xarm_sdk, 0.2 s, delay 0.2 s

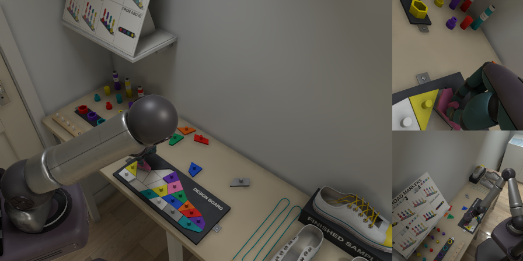R 376 221 45, 0 0 -100, 49 87 0, 1, tips 15 35 125, 16 57 126, 7 44 65, -10 42 58, -22 41 52. Camera 208 -582 955, 31 65 -69, 90 -43 1
arm.set_servo_cartesian([376.4, 220.8, 45.2, 179.8, 0.0, 150.4])
arm.set_gripper_position(10)
arm.move_thumb(15.3, 34.5, 124.5)
arm.move_index(15.8, 56.9, 126.0)
arm.move_middle(6.5, 44.3, 64.7)
arm.move_ring(-9.8, 42.2, 57.5)
arm.move_little(-21.9, 41.4, 52.1)

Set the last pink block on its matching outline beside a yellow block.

arm.set_servo_cartesian([375.7, 220.9, 42.1, 179.9, -0.1, 152.4])
arm.set_gripper_position(0)
arm.move_thumb(16.0, 42.6, 122.4)
arm.move_index(16.9, 48.8, 123.5)
arm.move_middle(6.5, 44.2, 64.5)
arm.move_ring(-9.9, 42.0, 57.5)
arm.move_little(-21.5, 41.0, 52.4)
